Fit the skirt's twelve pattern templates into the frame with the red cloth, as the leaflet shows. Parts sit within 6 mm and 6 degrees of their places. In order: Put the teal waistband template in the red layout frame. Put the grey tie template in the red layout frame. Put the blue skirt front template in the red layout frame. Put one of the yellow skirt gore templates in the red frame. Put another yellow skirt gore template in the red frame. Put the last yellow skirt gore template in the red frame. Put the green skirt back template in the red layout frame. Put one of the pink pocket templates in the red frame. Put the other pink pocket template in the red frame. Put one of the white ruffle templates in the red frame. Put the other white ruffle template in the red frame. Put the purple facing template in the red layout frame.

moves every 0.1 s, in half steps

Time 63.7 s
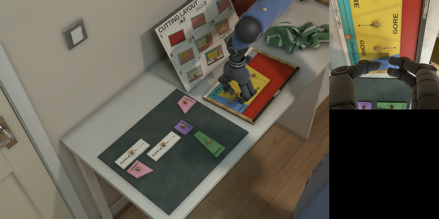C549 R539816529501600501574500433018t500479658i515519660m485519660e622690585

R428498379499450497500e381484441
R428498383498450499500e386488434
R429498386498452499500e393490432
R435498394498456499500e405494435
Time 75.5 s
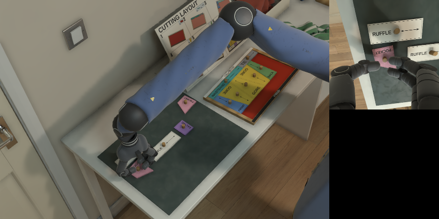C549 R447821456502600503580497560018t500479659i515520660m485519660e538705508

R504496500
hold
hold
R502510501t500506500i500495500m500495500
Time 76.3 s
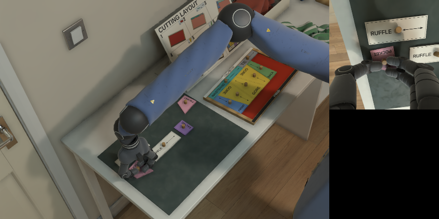C549 R447825456502600503580496560006t500485659i515514660m485513660e537708509

Rt500498500i500500499m500495500
Ri500501499m500495500
Rt500502498i500497498m500500499
Rt500505497i500495498m500499498
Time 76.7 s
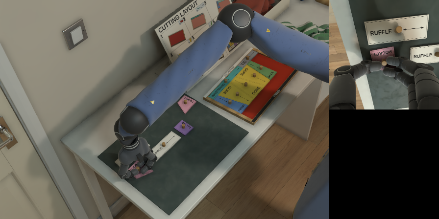C549 R447826456502600503580497560004t500484659i515514660m485508660e537708509

Rt500507497i500494498m500499498
R503488499
R503478499i500494498
R504466501i500493497
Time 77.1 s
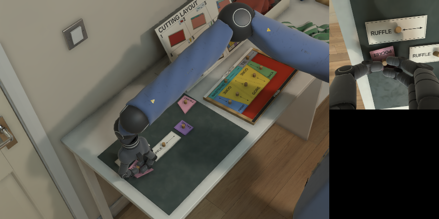C549 R447824456502600503580497560002t500486659i515514660m485507658e537707509

R507458505m500499500
R520456520
R539460538
R563474560
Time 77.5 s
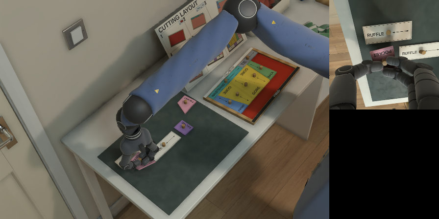C549 R451816460501600504580497560002t500486659i515514660m485507658e542701514

R581486580
R593494595501502498500
R595496595
R595498593
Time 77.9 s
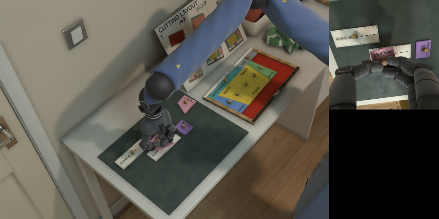C549 R469814479501600504581497559002t500486659i515514660m485507658e556696537

R597498594e581486598
R597498596501502498500e585486594
R597498596e587490588
R595500595e590496585
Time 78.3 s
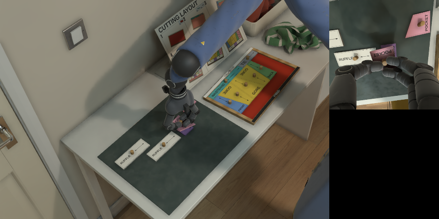C549 R489814500501600504581497558002t500486659i515514660m485507658e575693558

R593498593e592498579
R593498593501502498500e596500574
R593498593e600502569
R595498593e604504565
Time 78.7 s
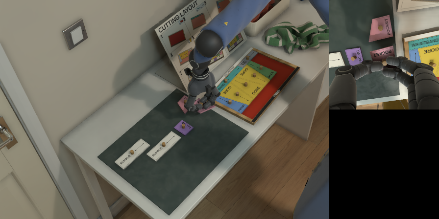C549 R510814521501600504582497558002t500486659i515514660m485507658e597693575

R593498593e606506559
R592498592501502498500e607508555
R592498590e610510550
R592498590e612514544
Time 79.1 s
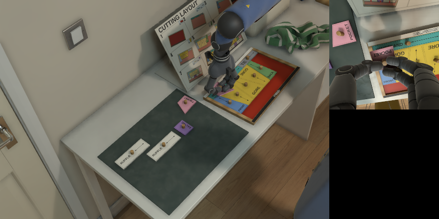C549 R530814542501600503582497557002t500486659i515514660m485507658e621694587

R593498593501502498500e616518539
R592496592e616520533
R592498592e615526530
R590498589e613526523
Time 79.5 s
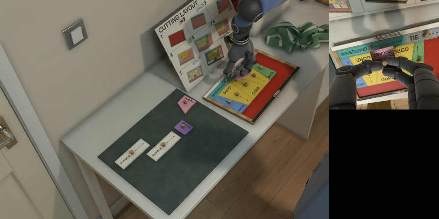C549 R550814563501600503583497556002t500486659i515514660m485507658e648698595

R589498589503502497500e608526519
R581496581e598528513
R571498572e584528510
R559502560e570526507
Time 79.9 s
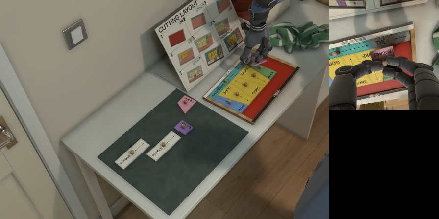C549 R567814581502600503583497556002t500486659i515514660m485507658e670704598

R548506548501502498500e554524505
R532508533
R522508521
R512508509503500499500
